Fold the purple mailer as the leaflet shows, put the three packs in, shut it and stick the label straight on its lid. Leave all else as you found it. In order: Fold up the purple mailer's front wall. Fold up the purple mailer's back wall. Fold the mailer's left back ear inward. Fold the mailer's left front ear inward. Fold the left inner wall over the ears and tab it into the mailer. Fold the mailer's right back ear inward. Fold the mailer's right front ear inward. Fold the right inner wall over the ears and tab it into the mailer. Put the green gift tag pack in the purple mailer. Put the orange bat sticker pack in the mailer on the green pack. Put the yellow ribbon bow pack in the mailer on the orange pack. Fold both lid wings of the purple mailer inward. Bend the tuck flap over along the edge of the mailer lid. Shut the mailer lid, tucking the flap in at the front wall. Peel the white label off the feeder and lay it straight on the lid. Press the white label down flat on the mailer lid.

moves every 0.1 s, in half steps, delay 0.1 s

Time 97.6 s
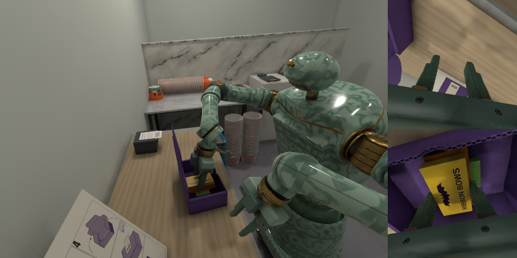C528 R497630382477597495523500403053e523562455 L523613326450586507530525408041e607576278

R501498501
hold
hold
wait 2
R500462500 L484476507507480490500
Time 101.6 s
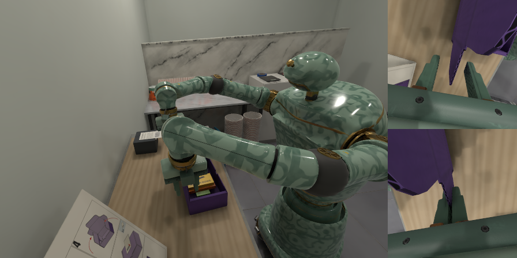C528 R475605411507598484402503480002e523558471 L490604346499598518597497525011e560565318

R518498502500556503500 L507500502500482500500
R521498499500568503500 L511500503499464499500
R524498496499576504500 L517500506499444499500
R524500493498582507500 L521500510497432500500
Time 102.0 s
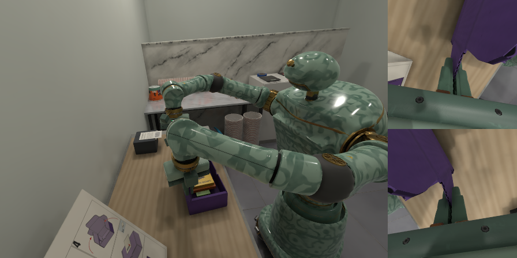C528 R479605411498599484402502521002e524557478 L492604347494598516591498542002e562566313

R524500491497584508500 L522502515499424501500e510518473
R524502488496582510500 L522502517499418501500
R523502486494580511500 L519502520499416501500
R521504485493578513500 L518504522500418503500
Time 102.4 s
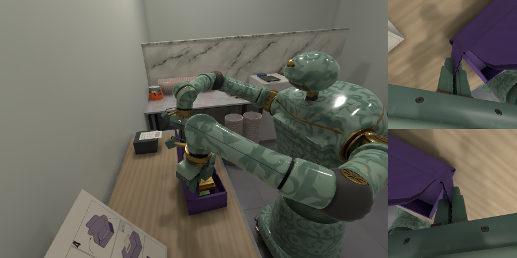C528 R484605408484598487432498573002e525556480 L496604350482598509554502584002e565569308

R516504485490574513500 L517504523503418506500
R514504486490566513500 L514504523504422507500
R510504490490552510500 L512504521504428507500
R507504493491538511500 L510504519506434509500
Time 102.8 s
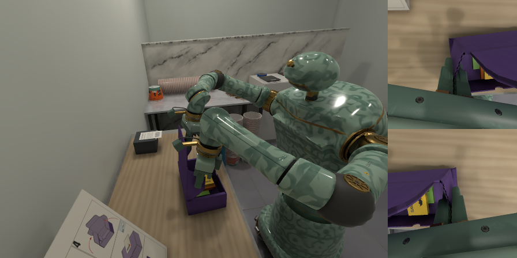C528 R488606405471596493475500597002e525555478 L498605355472596497499502600002e564571308

R511510500490522521500 L507504516506446506500
R517514506491508534500 L505504511504462507500
R521520510489500541500 L513508507500480517500e503518492
R520524509491496542500 L520514503494492528500e516520473
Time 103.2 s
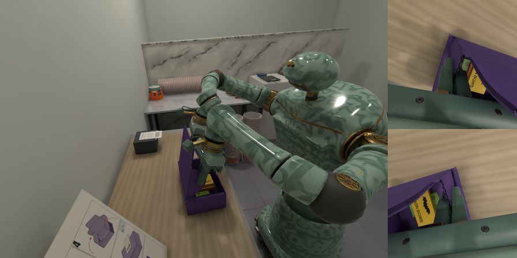C528 R490608405454588491487503599002e525555482 L499606358465593490467498594003e563573309

R520528509494496539500 L523520500490498535500e523504469
R517528509495496535500 L521522499488502537500e524486474
R514528509495496527500 L521522499487504532500e523478478
R511528509497496520500 L518522499487504532500e517476486
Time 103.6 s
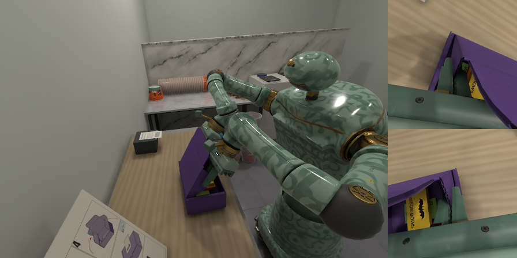C528 R494612406429569484482504598002e525555484 L504610359440579485468495595002e569573302

R510526507501496507500 L514520497487504527500e510476496
R508524509504496499500 L511520497490504521500e507480499
R506522509 L509518497493504513500e504484501
R504520507502500493500 L507518499494502503500e500488503
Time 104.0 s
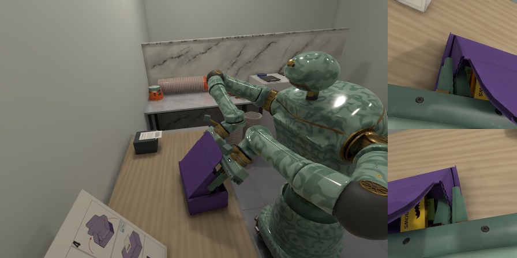C528 R496616406423562482477501597003e525556483 L507614359426565482473496596002e571568301

R503516509502500493500 L504518499496502499500e499492504
L503518500e499492504
L503516500499502493500
hold
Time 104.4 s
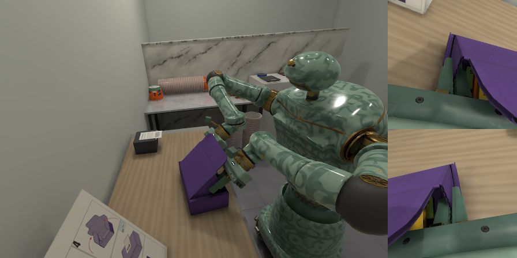C528 R496617406423562482477500597003e525556482 L508615359423562481475498597002e571566302

hold
hold
R498506507 L514500503500500494520e503486503
L528486506e508466506
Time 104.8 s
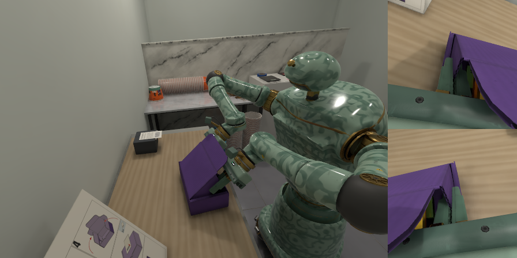C528 R496617406424562481476500597002e525556483 L508616359424562481475499597004e571565302

L548464512500500494500e514454506
L559450512e520450503
L561452500e531460489
L553454483500500497496e541474474
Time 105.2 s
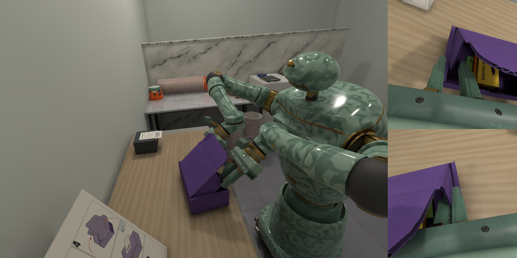C528 R496617407425563481476502597002e525557484 L520607361425564482475499597022e575556302

L532458464502500490500e552488461
L506452455503500483505
L477438461505502473500
L452428477508502465525
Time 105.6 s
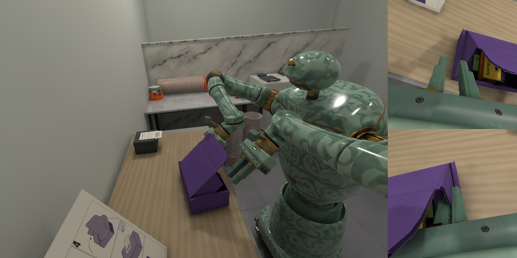C528 R496617407425563481477501597002e525556484 L522597352433573483475500597023e585554295

L429440496511502462500
L414464511510502465526
L405500522508500470500
L403528532505500476509
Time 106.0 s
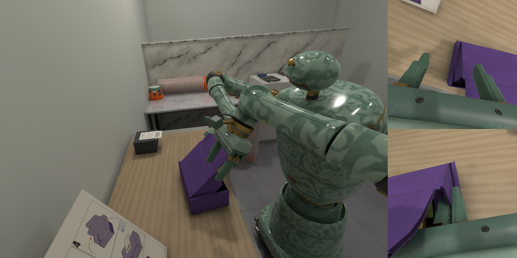C528 R496617407425563481477501597002e525556484 L505589353455588489476499597071e576550305

L412558538503500480500
L426580541503500483510
L436596543504500487500
L444596540502500490500
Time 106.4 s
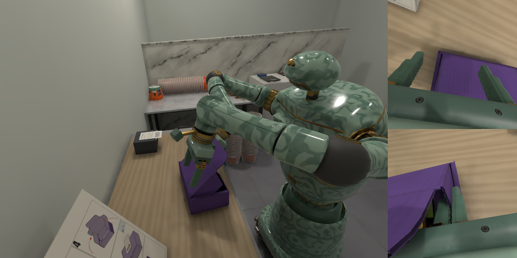C528 R496617407425563481477501597002e525556484 L488604362468594493476499597090e561558319

L466562528
L488524511500500500500
hold
hold
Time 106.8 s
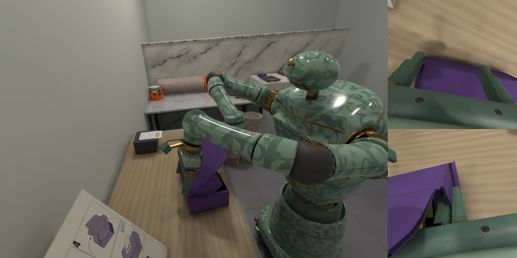C528 R496617407425563481477501597002e525556484 L484612365470595493476500597090e557563324

hold
L500500503
L497520500
L492556497
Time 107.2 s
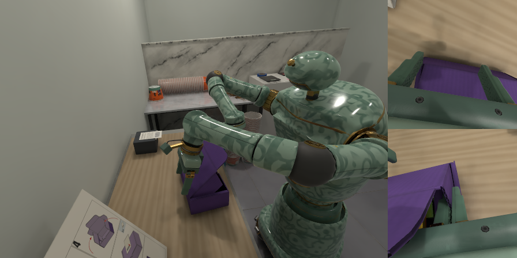C528 R496617407425563481477501597002e525556484 L483613365470595493476500597090e557564324

L490574496
L492566497
L496546499
L500534500
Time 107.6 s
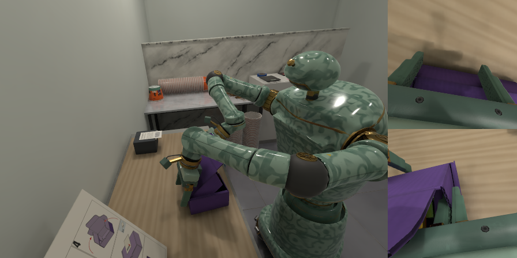C528 R496617407425563481477501597002e525556484 L482627364470595493476500597090e555572324

L501524501
hold
hold
hold
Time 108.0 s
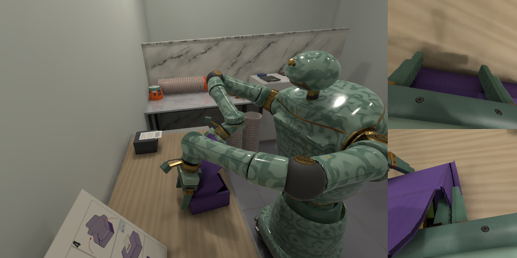C528 R496617407424562481476501597002e525556483 L482629364471596494476499597090e555573324

hold
R511494506503502494520
R527480510
R548458515
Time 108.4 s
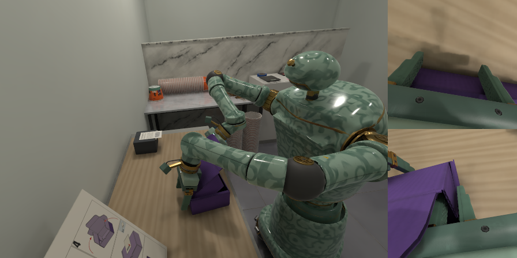C528 R499616408425564482477501597022e525555484 L482630364471596494476499597090e555573324

R560448519501502499497
R555450533 L500506500
R539460546499500499500 L499510499
R520476553490498487500e525506584 L499510499
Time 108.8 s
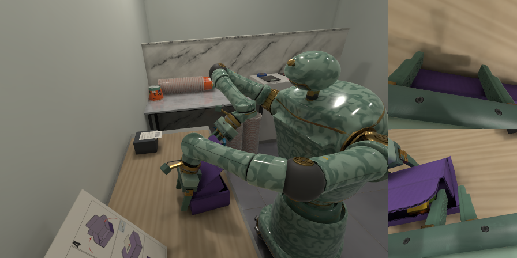C528 R510606414425564482477502597019e530548490 L482630364471595493476499597090e555574324

R505490548479496476500
R498498532465494461500
R500500514456492448505
R500500503449492441500
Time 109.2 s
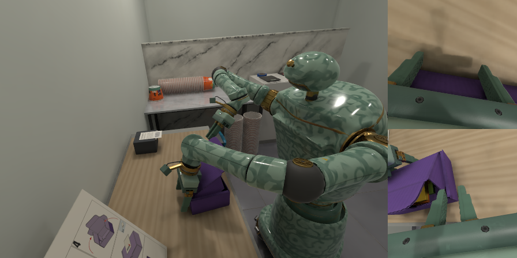C528 R510604421445575463478530593024e535561514 L481631364471595493476500597090e555574324

R500498500446492441504
R501494501446492441500e540564564 L500502500
R501492501446490441503
R501488501446490441500
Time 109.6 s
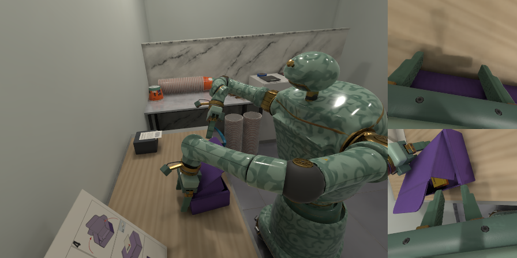C528 R511604421481570431495569572031e543575527 L481631364470595493476500597090e555574324

R500488503446490441504
R499484504444492440500
R497482506444492440503
R497482506446490441500
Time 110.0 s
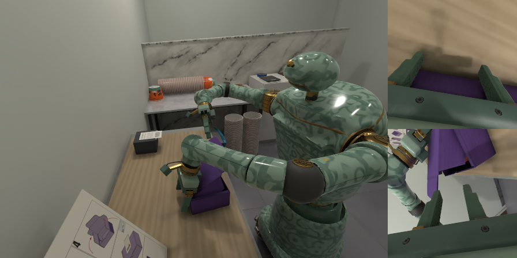C528 R510600423509539408527588540038e547586531 L481631364470595493476500597090e555574324

R497484503447490443500
R499494482456492451500
R501504463468494464500
R502506468482496481500
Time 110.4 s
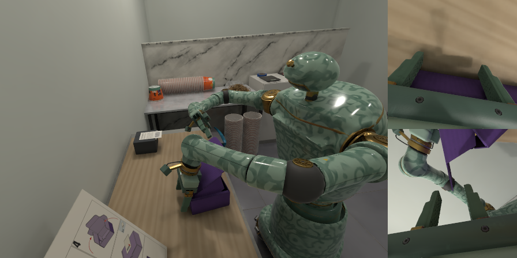C528 R509599420521503402555582515038e544597528 L481631364470595493476500597090e555574324

R503502486493498493503
hold
hold
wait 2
R507498485500500503497
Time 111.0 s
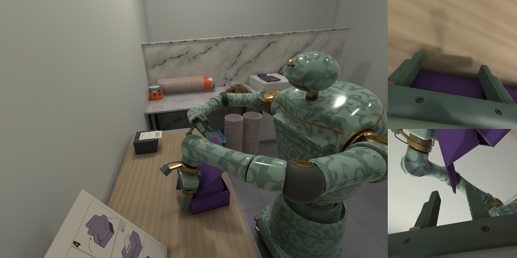C528 R509600418522500403557581513041e543598527 L481631364470595493476500597090e555574324

R513498471498500507495
R516496462497500508500 L500502500
R515496463498502507500
R515496463498502507500
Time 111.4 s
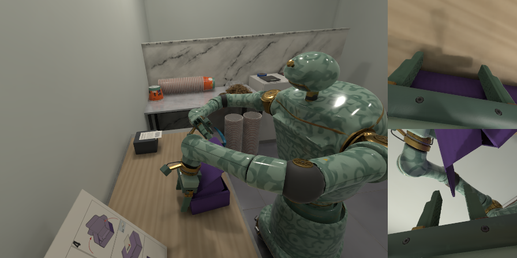C528 R511599412522499403554583512036e541599524 L481631364470595493476500597090e555574324

R515496466498502507464
R509498478500500506500
R504500493500500503500
hold
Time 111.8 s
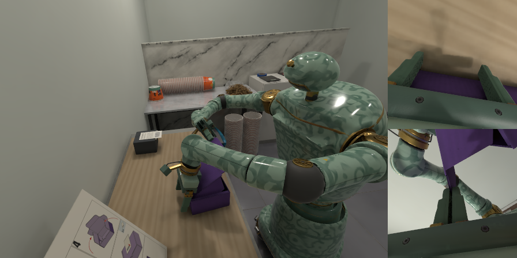C528 R514599407522500402550586511002e539600522 L481631364470595493476500597090e555574324

R500500497499500504500
R503504497494500523500
R504510499489500544500
R504516499485500562500e504518499
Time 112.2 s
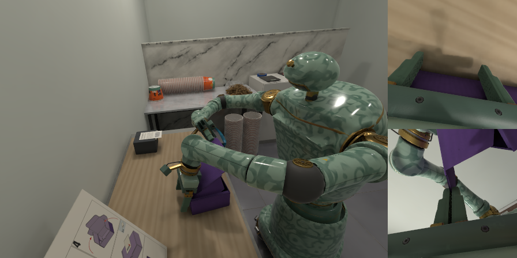C528 R514600407522500402541591509002e540602522 L481631364470595493476500597090e555574324

R503518497482500576500
R500520497480502586500
R497520497480502592500
R493520496479502593500
